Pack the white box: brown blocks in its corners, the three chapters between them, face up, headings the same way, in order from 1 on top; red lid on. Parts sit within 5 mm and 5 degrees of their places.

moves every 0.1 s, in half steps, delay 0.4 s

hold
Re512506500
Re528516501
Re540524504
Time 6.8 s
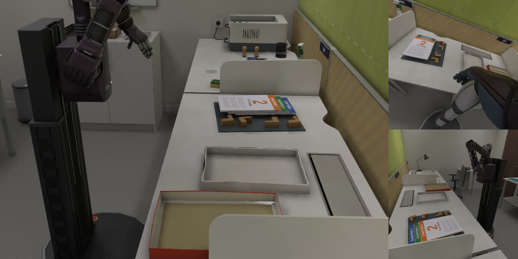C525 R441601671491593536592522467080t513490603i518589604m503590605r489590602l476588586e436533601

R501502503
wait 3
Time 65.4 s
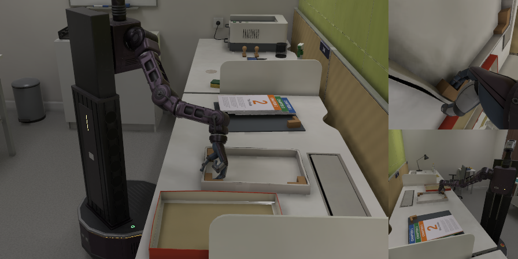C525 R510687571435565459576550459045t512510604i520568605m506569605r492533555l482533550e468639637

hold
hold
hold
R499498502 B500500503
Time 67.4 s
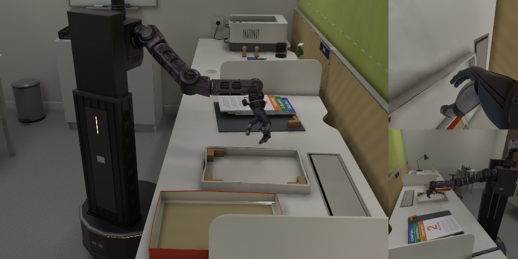C525 R557675620453565440586550488050t512508604i520570605m506571605r492533555l482533550e492630657

R540492558518536464500e518482504
R554490576524546454500e519480507
R554490576525546452500e517484506
R551492574525546452500e512494507
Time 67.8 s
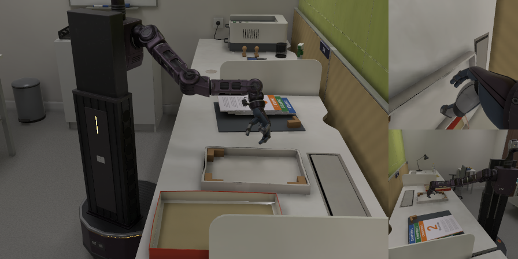C525 R557675619453565440586550487050t512508604i520570605m506571605r492533555l482533550e492630656

R550492576526546450500e510498506
R550492576526546450500e510506511
R550492576525546452500e510504514
R549494577527548453500e512512519
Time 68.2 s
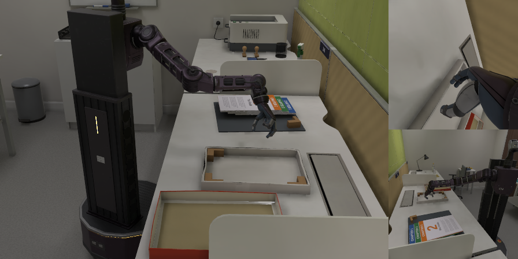C525 R566675632460584462591529469050t512508604i520570605m506571605r492533555l482533550e495626657

R549496577527548453500
R547496576525546452500
R547496576525546452500
R546498578525546452500
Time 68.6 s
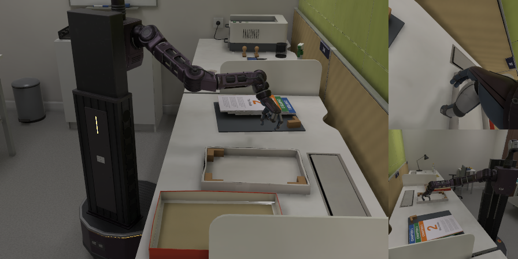C525 R577674647483598487583508445050t512508604i520570605m506571605r492533555l482533550e497627659

R546498578525546452500
R546500578525546452500
R547500576525546452500
R540506568521540459500
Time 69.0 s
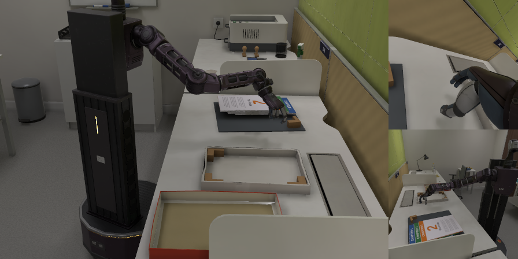C525 R588673663514599505562496421050t512508604i520570605m506571605r492533555l482533550e500633665

R533512556518530467500
R523520535511518479500
R513526517506510490500
R506524506
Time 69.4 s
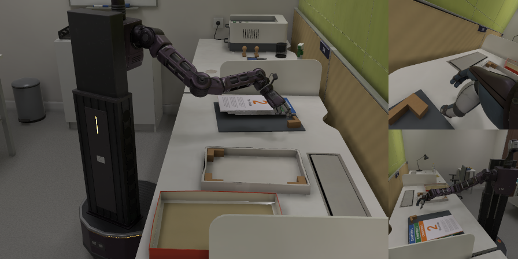C525 R598673678547587512532495405050t512508604i520570605m506571605r492533555l482533550e504640677

R502518504501502498500
R501510503
hold
hold
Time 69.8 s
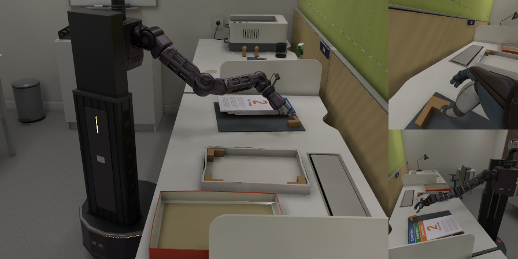C525 R605676686563577510517500401050t512508604i520570605m506571605r492533555l482533550e507643688

hold
R497498501
hold
R496498500
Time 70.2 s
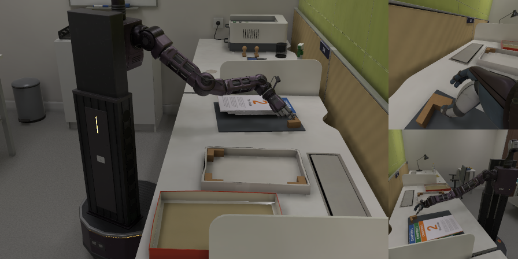C525 R605679686563577510516500401050t512508604i520570605m506571605r492533555l482533550e507644690

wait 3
R503522507t500506500i500495500m500495500
R507544511
R508552510i500495500m500495500
R504540505t500504500i500495500m500495500
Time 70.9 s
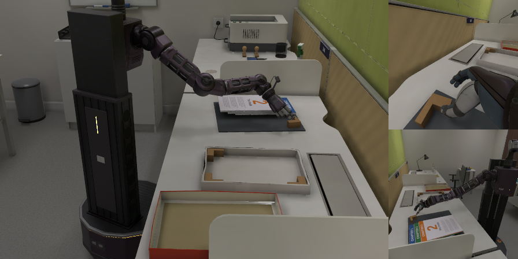C525 R605679686563577510516500401050t512508604i520570605m506571605r492533555l482533550e507644689

R502528501t500504500i500495500m500495500
R500518500t500504500i500495500m500495500
R499508502t500504500i500495500m500495500
R499504502t500503500i500495500m500495500
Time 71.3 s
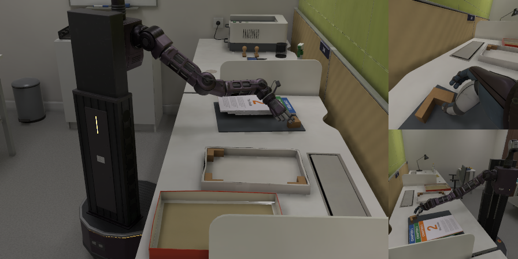C525 R606686687563577510516500401040t512513604i520566605m506566605r492533555l482533550e508644694

Rt500504500i500495500m500495500
Rt500504500i500494500m500495500
Rt500499500i500494500m500495500
R497492501t501505499i499497499m499498499
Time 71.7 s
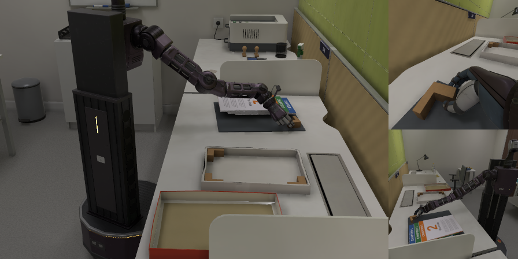C525 R607691688563577510516500401029t512518604i520559605m506560605r492533555l482533550e509644697

R497462501t501515497i499495498m499496498r500501498l500500499
R494430501501498498500t502524493i498492497m499493497r500500497l500500498
R482418506501492498500i499490496m500491496
R464432516500482500500t502523493i498487496m500489496r500500498l500500498
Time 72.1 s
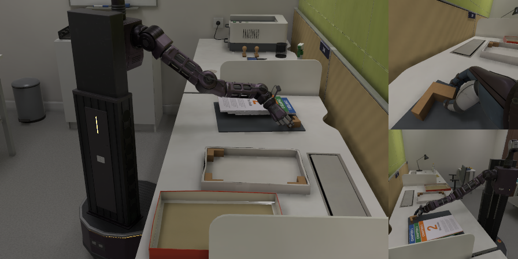C525 R607691688563577510516500401023t512519605i520554606m506555606r492533555l482533550e510644697

R439460530500468500500r500500498l501500498e447522427
R418486541500456500500i498488496r500500498e428528420
R417500547500448500500t503523492r500500498l500500498e425522423
R426502551500442500500e435510434
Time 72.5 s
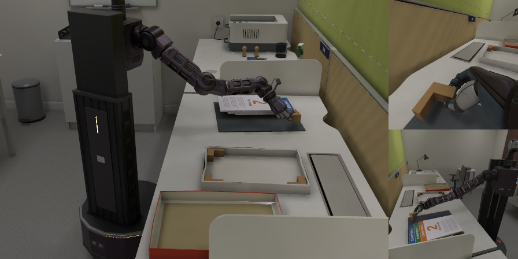C525 R606680688564576512518500402020t512521604i520555605m505555605r492533553l482533548e507644691

R444504557500436500500r500500498l500500498e453492440
R460504560500432500500e473476445
R478504562500430500500e496460453
R494502562502432501500e520446463
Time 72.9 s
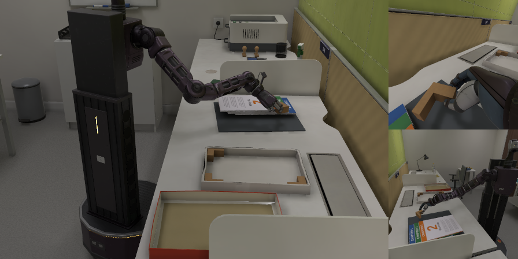C525 R592675696558576528543500410020t512521604i520554605m506554605r492533551l483533546e495649676

R512504560502434501500m499489495r500501499l500501499e547428477
R528504553502440501500e568414493
R538502540500454500500e573412508
R539500531500464500500e571424523
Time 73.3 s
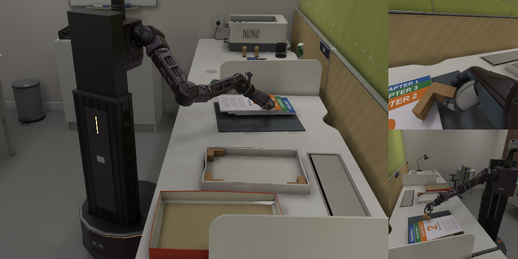C525 R583676708541577549578499437020t512521604i520554605m506555605r492533549l482533544e489645666

R536500525500472500500r499501499l500501500e560440532
R537496520501476498500
R529494513501482498500
R520494510501488498500
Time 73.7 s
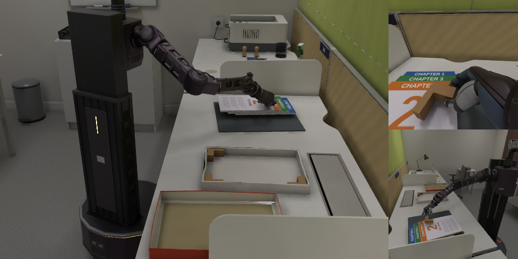C525 R587677718517577562596501472020t512521604i520554605m505554605r492534548l482534543e500630663

Re503514514
hold
hold
hold
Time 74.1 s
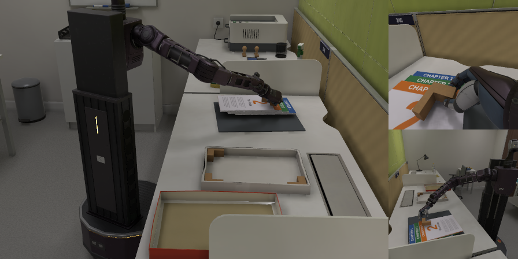C525 R594677722507577564599500489020t512521604i520554605m505554605r491535547l482535543e509622670

hold
B498499500
B493497500
Rt501523492r500501500 B485493500
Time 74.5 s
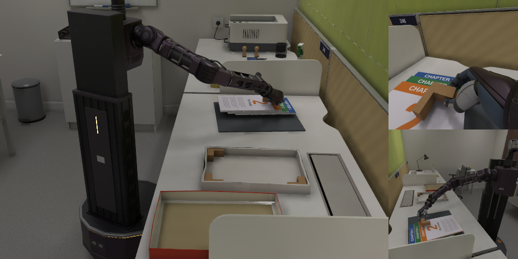C525 R595677723505576564600500492020t512521604i520554605m505554605r491535547l482535543e510623672

B476489500
B467485500
B460482500
B454478501
B448476501
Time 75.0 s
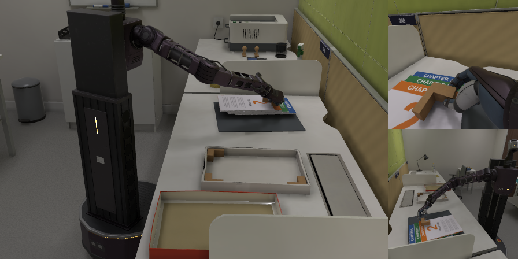C525 R595677721505577564600500492020t512521604i520554605m505554605r491535547l482535543e510623669

B443474501
B439472500
B437470500
B435470500
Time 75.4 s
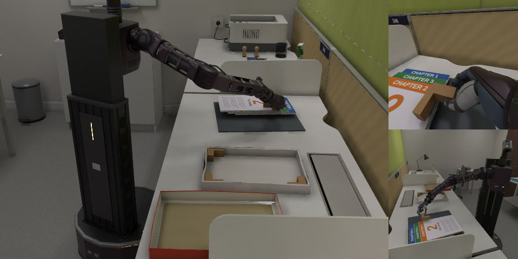C525 R593677703505576564600500492020t511521604i520554605m505554605r491536547l482535543e508623651

B435470500
B434470501
B435470501
B438471500
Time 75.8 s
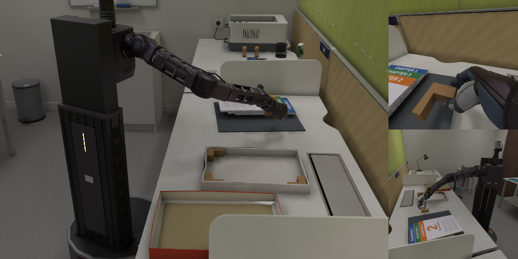C525 R591677676505576564600500492020t511521604i520554605m505554605r491536547l482535543e506623624

B441473500
B446475500
Rt503523492 B451477501
B458480500
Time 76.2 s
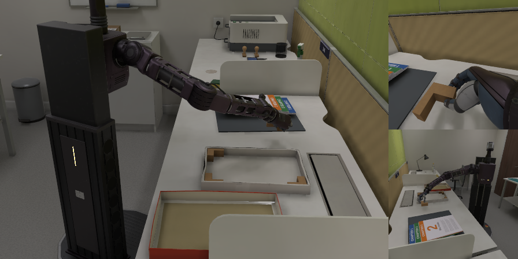C525 R588677646505576564600500492020t511521604i520554605m505554605r491536547l482535543e504623594

B465484500
B473488500
B481491501
B490495500
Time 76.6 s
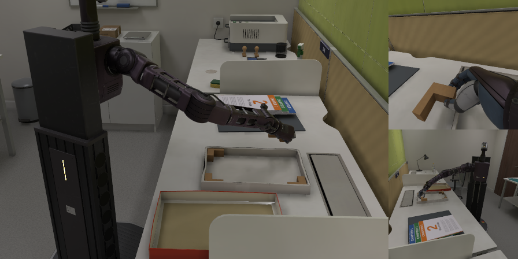C525 R586677621505576565600500492020t511521604i520554605m505554605r491536547l482535543e502623569

hold
hold
hold
hold
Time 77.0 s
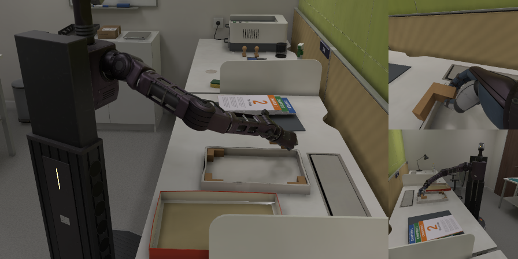C525 R585677607505576565600500492020t512521604i520554605m505554605r491536547l482535543e501623556

hold
hold
hold
R497522489502502501500
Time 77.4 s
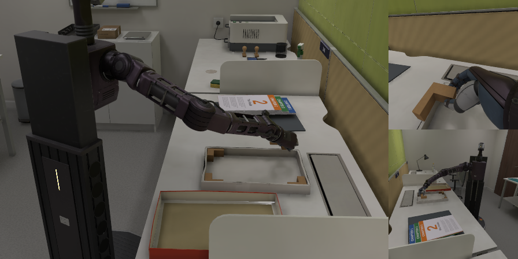C525 R585677607505576564600500492020t512521604i520554605m505554605r491536547l482535543e501623555

R498546477503502502500
R497564479
R497560493
R497550501
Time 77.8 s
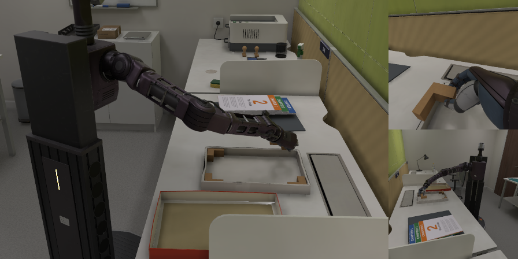C525 R585677607505576564600500492020t512521604i520554605m505554605r491536547l482535543e501623555

R498534503
R497516501
R497504501
hold
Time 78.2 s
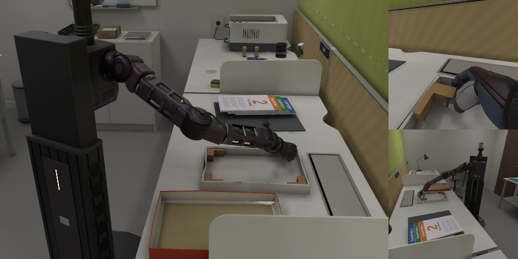C525 R585687603505575566600501492020t512521604i520554605m505554605r491536547l482535543e498634560

hold
R504496500496510491500t502512497i499494498m500494498
R507494504494518480500t499500500i500499500m500499500
R500492512494516475500t500498500i500502500m500502500e481512481
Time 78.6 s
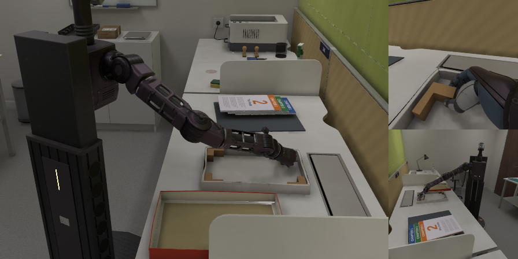C525 R585692603505575566600501491020t512521604i520554605m505554605r491536547l482535543e498637563

R495490511496514476500t499497500i500504500m500504500e462548497
R495492504497516479500t500491500i500511500m500511500r500500501l500500501e450570512
R493490503495518478500t500490500i500512500m500512500r500499504l500498504
R490492505493520474500t501494500i500508500m500508500r500499503l500499503
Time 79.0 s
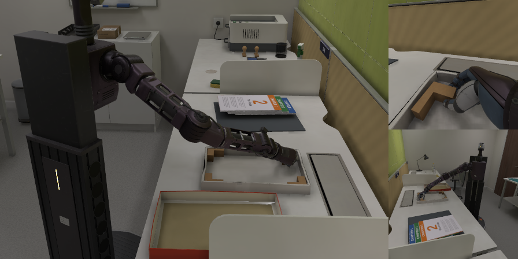C525 R587691603516576563598493484023t512519605i520555606m505555605r491536547l482535543e497636561

R490492505493522470500r500499505l501498504
R489494507492524467500r500499504l501499503
R489494507491524469500t500501500r500499504
R488496509491524469500r500500502
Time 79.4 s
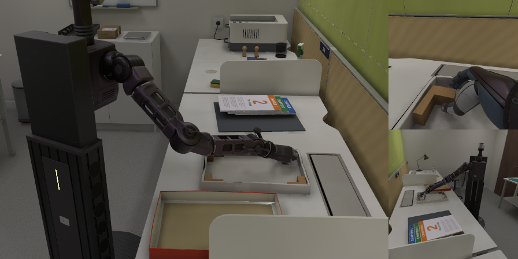C525 R586690604533574558594478475043t512511605i520566606m505566605r491535550l481534545e489647562

R488496509491524469500l500500501
R486498510491524469500
R495500511493520474500
R514502511
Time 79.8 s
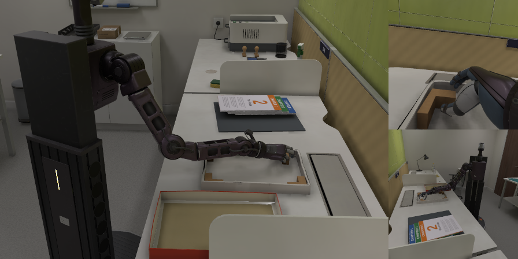C525 R585688605556568548582458462044t513511605i520568606m505568605r491534555l482533549e477663577

R532500506
R539498498
R540498497
R539498498
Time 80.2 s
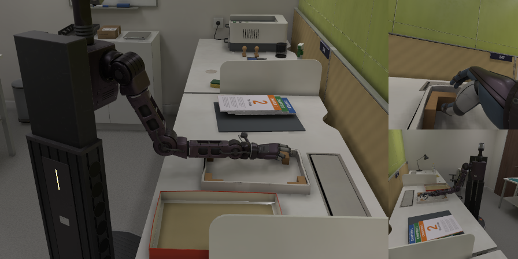C525 R584688606574557535567442454044t513511605i520568606m505568605r491534555l482533550e470669597

R529498502
R514498508
R503498511
R497498508
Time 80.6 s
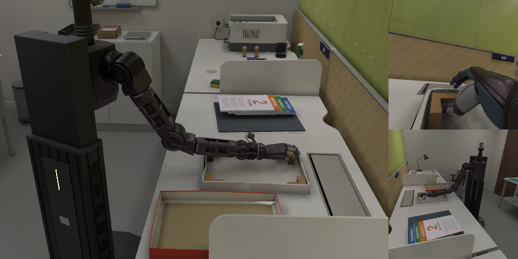C525 R592688606575557535566441454044t513511605i520568606m505568605r491534555l482533550e477665600

R498498503
hold
hold
R492476495
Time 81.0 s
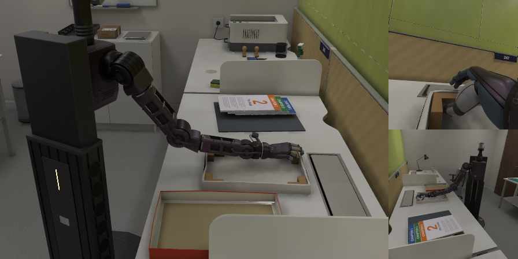C525 R595688608575557535566441454044t512511605i520568606m505568605r491534555l482533550e482662601

R487452490
R486430489
R490420494
R492414497
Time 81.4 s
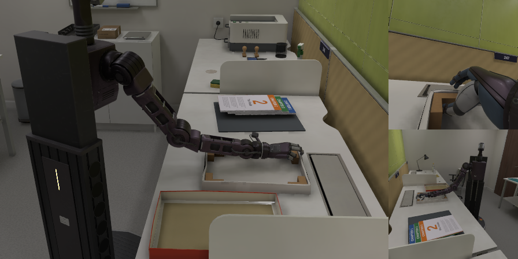C525 R595688608575557535566441454044t512511605i520568606m505568605r491534555l482533550e482662601

R492418497
R494446499
hold
hold
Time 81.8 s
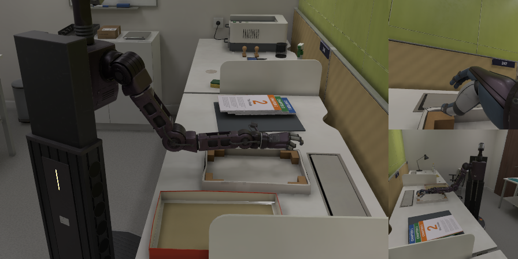C525 R593674606575557535566441454044t512511605i520568606m505568605r491534555l482533550e478665598

hold
hold
B501502499
B505508495
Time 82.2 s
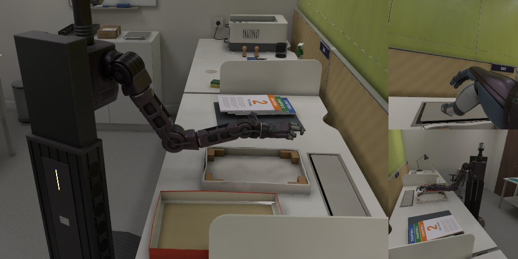C525 R592665606575557535566441454044t512511605i520568606m505568605r491534555l482533550e478665596

B511517490
B517526484
R496496507 B522534480
B526542475
B530548471
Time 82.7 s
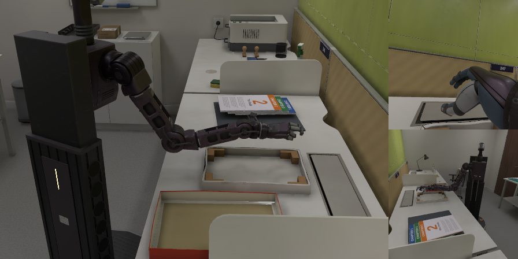C525 R591666605575557534566441453044t512511605i520568606m505568605r491534555l482533550e477665597

B534552468
B537556466
B538558464
B538559464
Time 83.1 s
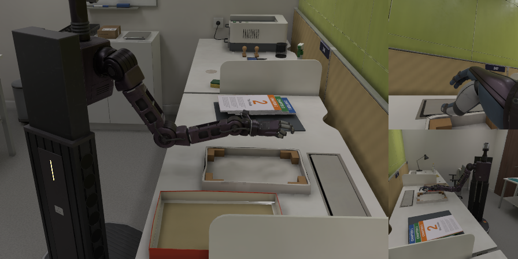C525 R583665609577557529563441449044t512511605i520568606m505568605r491534555l482533550e469665607

B539559464
B538557465
B535553467
B531549470
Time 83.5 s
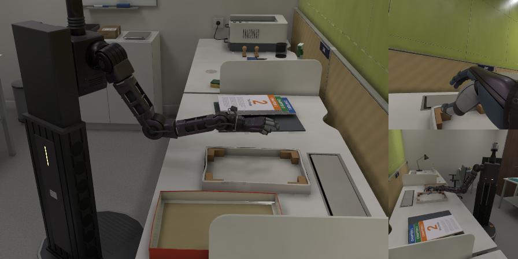C525 R571665616579557521557441443044t512511605i520568606m505568605r491534555l482533550e458665624

B527544474
B523536479
B518528483
B512519488
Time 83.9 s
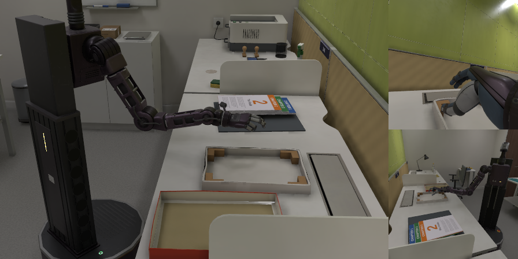C525 R559665623581557513551441438044t512511605i520568606m505568605r491534555l482533550e447665643

B506510493
hold
hold
hold
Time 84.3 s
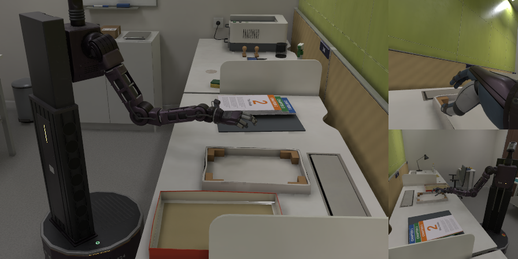C525 R552665629582557508548441435044t512511605i520568606m505568605r491534555l482533550e441665656

hold
hold
Rt500499500i500501500
Rt500495501i500506501m500503500r500499505l501500501
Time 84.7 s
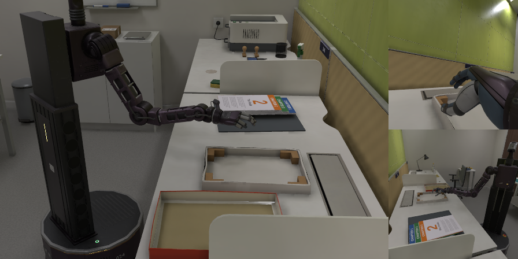C525 R552665628582557508547441434044t512511605i520568606m505568605r491534555l482533550e441665658

Rt500487501i499512501m499511501r500501521l501498512
Rt500482499i498518499m499517500r498523542l499508532
Rt501484497m498517499r497551540l495535539
Rt501491498i499508498m499511499r498549523l493552523
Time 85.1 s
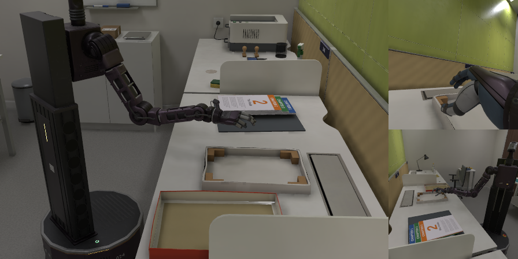C525 R551665629582557508547441434045t512511605i520568606m505568605r491534555l482533550e440665658

Rt500496499r501529505l496542504
Rr501513498l499521495
Rr500507498l500509496
R501496503r500505499l500505497
